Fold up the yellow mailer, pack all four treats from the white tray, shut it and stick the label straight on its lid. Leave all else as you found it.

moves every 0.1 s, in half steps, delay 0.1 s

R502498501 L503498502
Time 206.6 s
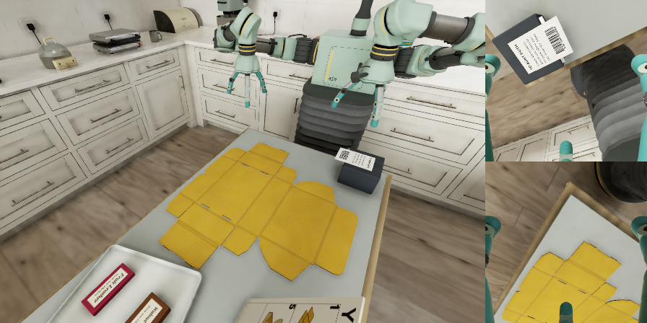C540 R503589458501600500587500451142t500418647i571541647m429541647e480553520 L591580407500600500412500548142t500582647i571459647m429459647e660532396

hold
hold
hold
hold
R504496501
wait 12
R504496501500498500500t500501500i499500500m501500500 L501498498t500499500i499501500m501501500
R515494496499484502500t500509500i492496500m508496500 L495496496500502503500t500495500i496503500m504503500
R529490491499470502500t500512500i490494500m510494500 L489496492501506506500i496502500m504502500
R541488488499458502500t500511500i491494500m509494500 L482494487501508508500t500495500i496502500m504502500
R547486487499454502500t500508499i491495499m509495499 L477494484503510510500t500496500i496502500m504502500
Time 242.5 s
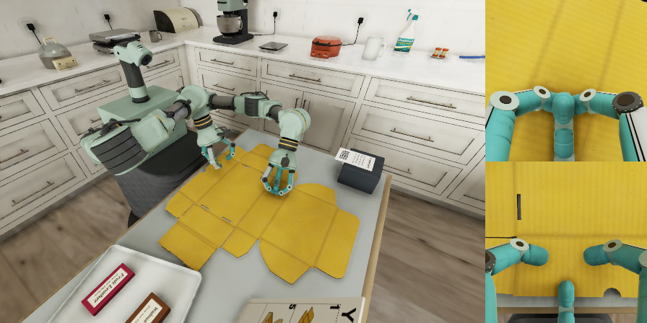C540 R479629400532592480414519452040t500472633i525514633m476514632e429575349 L524635370473580447411459482004t500505630i507497631m516507616e512603464

R492488504497500498500
R483476510495500494500t500497500i502502500m497502501
R475470517491500486500
R470476521488500479500t500498500
R470482521485502477500
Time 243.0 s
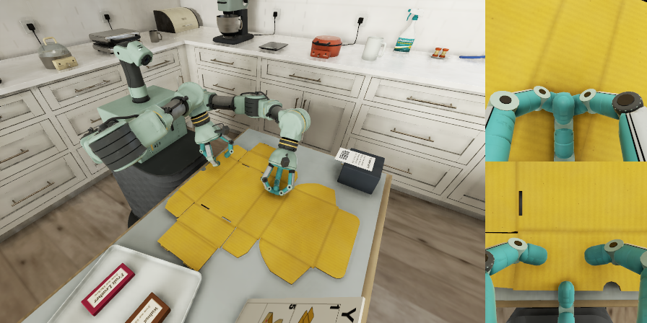C540 R478626401535591477415521452044t500469633i526515633m474515633e428572351 L524635370473580447411459482004t500505630i507497631m516507616e512603464

R472486519486502478500m499500500
R481490513489502485500
hold
hold
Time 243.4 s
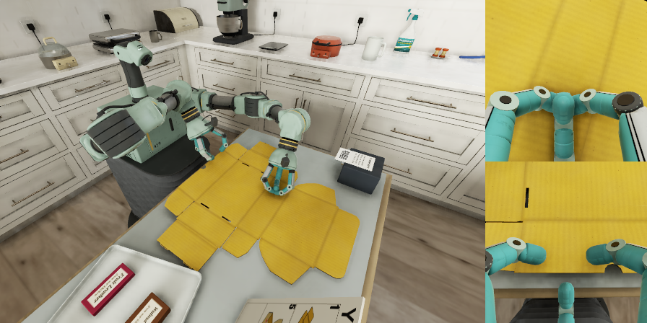C540 R473623404546583470418528450046t500469633i527516633m473515633e428567355 L524635370473580447411459482004t500505630i507497631m516507616e512603464

hold
R502520497
R507540493
R519544487
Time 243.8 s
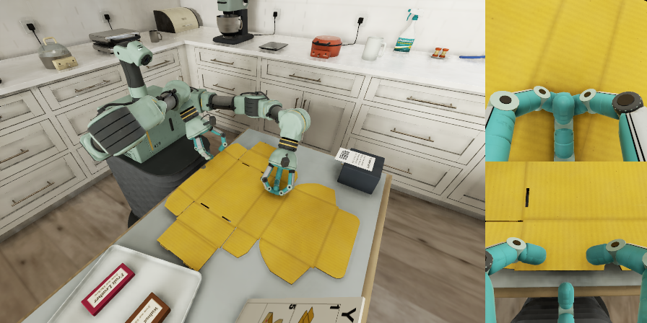C540 R473624404547583469418528450046t500469633i527516633m473515633e429566355 L524635370473580447411459482004t500505630i507497631m516507616e512603464

R530528479
R534498477
R532470476
R527438480
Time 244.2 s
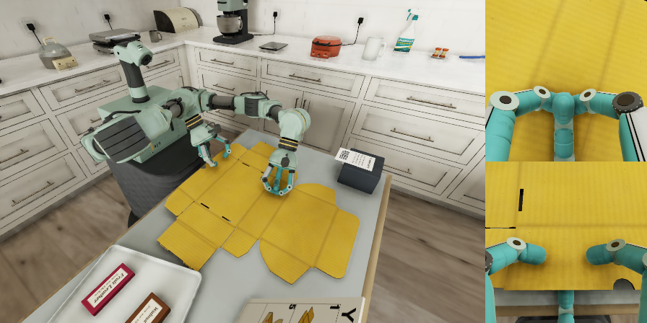C540 R477629402547583469418528450046t500469633i527516633m473515633e430571354 L524636370473580447411458482004t500505630i507497631m516507616e512603464

R525414483e471468496
R526400482
R530398479
R539400474
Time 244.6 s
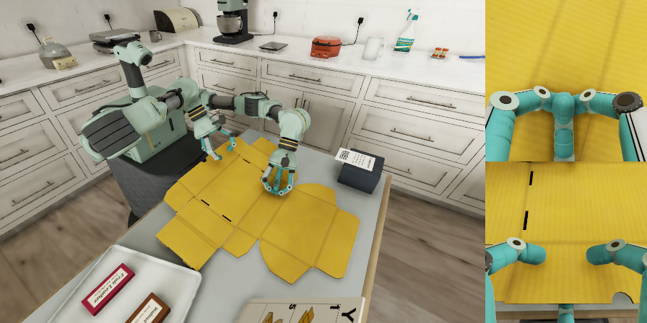C540 R482617399547583469418528450046t500469633i527516633m473516633e426566353 L524635370473580447411459482004t500505630i507497631m516507616e512603464

R544406470m501500499
R553412464
R558416461
R563422457
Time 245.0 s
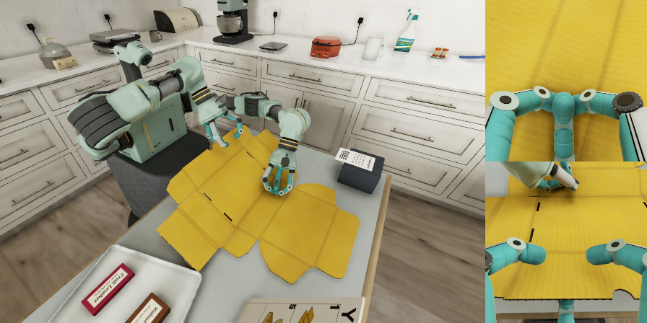C540 R489601394546583469418528450047t500469633i527516633m472516633e421559355 L524635370473580447411459482004t500505630i507497631m516507616e512603464

R567428455m502499499
R574438452
R576446449
R571458453m503498499
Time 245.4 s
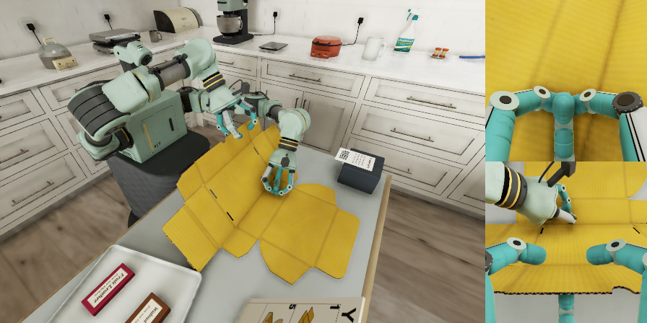C540 R500589387546583469418528450047t500469633i527516633m472517633e422556359 L524635370473580447411459482004t500505630i507497631m516507616e512603464

R558468461
R538482475
R515494489m504497498
R485510507m505496498
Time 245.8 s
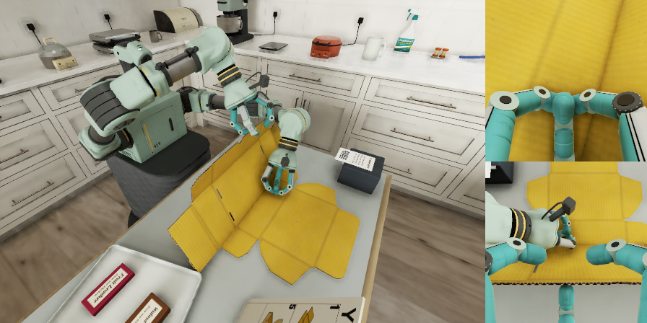C540 R510583380546583469418528450048t500469633i527516633m471517633e425555364 L524635370474580447411459482004t500505631i507497631m516507617e512603464

R461524523
R433540541m505496499
R417556553e478512462
R409570558
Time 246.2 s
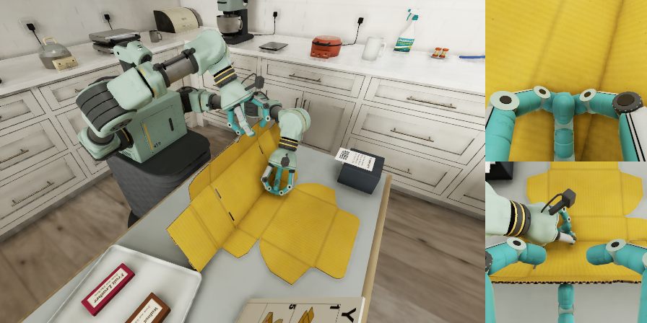C540 R506586383547583469418528450044t500469633i527516633m475514631e423555362 L524635370473580447411459482004t500505631i507497631m516507617e512603464

R410580556m500500501
R418594549
R426602545m499501501
R437612539
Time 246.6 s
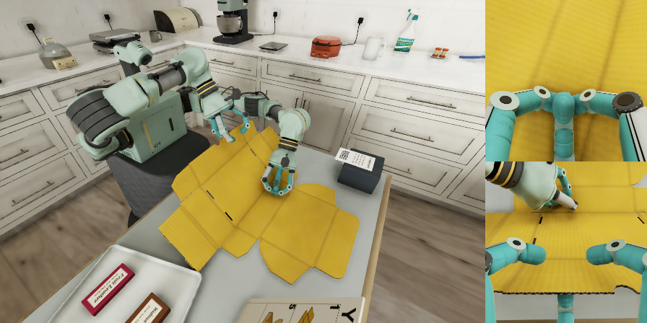C540 R491598393547582469418528450044t500469633i527516633m475513632e421558356 L524635370473580447411459482004t500505631i507497631m516507617e512603464

R448612531503500502500t500503500i498498500m501500500
R462604522507500510500t500501500i497498499m503499499
R474590516513500519500t500506497i490494495m509495496
R484574508517500527500t500501500i499499500m500500501
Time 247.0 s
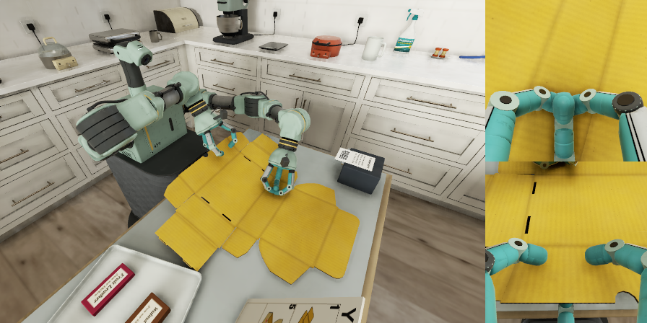C540 R482617398546583470418528451042t500471633i525515633m476514632e425565353 L524635370473580447411458482004t500505631i507497631m516507617e512603464

R491562506519500528500i501501501m498501501
R496540502515500521500
hold
R498504499i502501500
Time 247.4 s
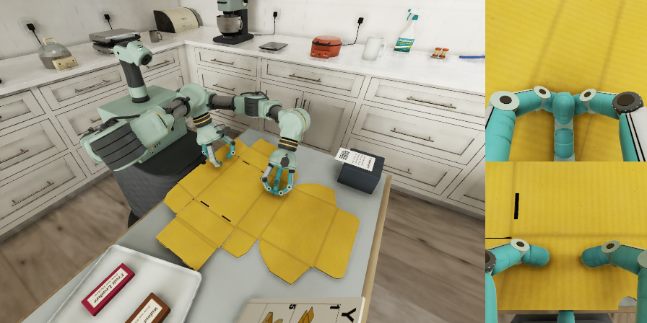C540 R480628400533592478414520453038t500472632i523513632m477513632e429574350 L524635370473580447411458482004t500505631i507497631m516507617e512603464

hold
hold
Ri500500501 L497502498
Ri499500500 L494476498
L485440507503498502500
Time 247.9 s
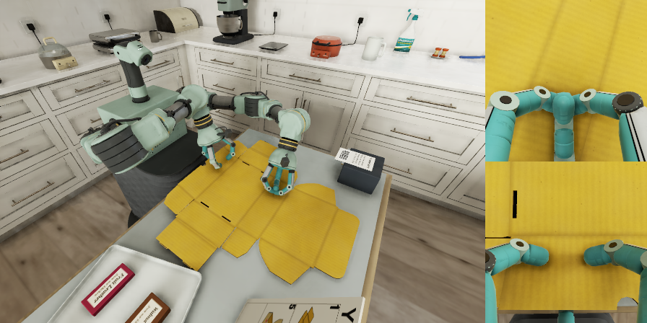C540 R480629400532592479414519453040t500472633i525514632m476514632e429575350 L524635370473581447411458482004t500505631i507497631m516507617e512603464

L468410521505496504500t500487489i478513481m497500503
L442412547511490508500t500490492i483511486m494498506
L421442564515486513500t500491493i485510487m492497507
L418484562517484515500t500492494i488509489m491497508
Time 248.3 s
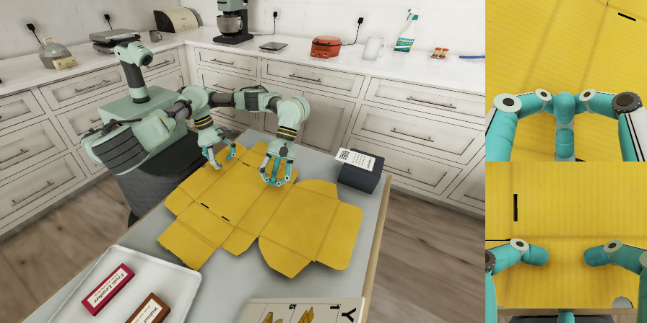C540 R480629400532592479414519453040t500472633i524514632m476514632e429574350 L520625372473582449412457479002t500505632i504496633m515507618e512596466

L428518549515486513500t500493495i490509491m491496509
L449542522t500494495m491496508
L468556504t500495496i492507493m490496509
L483556493t500498498i495504496m488495511
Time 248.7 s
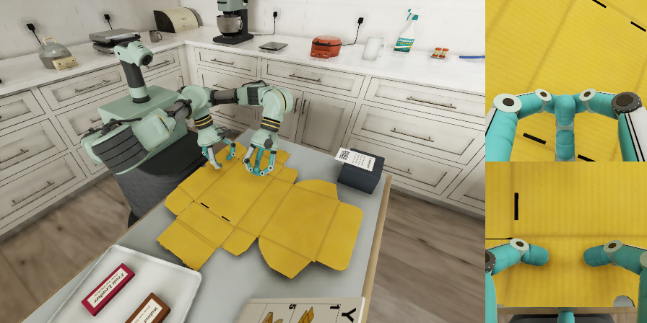C540 R480629400532592479414519453040t500472633i524514632m476514632e429574350 L507625381471584454418453467000t500505633i504495634m512505620e515596475

L490550493t500499498i496504496
L493542493t500500498i497503497m489495511
R500496500 L494536495t500500498i498502497m489494511
R504488498500500503500 L494528495t500499498i497501497m490494510
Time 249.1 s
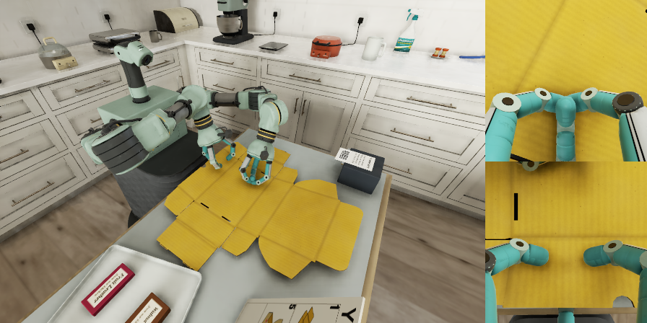C540 R480629400532592479414519453040t500472633i524514632m476514633e429574350 L505634380470584454418453467000t500507634i505496634m509505621e516602474

R507480493502500504500 L495522496502500501500t500498498i496501497m490494510
R511474491504500505500 Li496501498
R511478491
R501496498500500500500m503498498
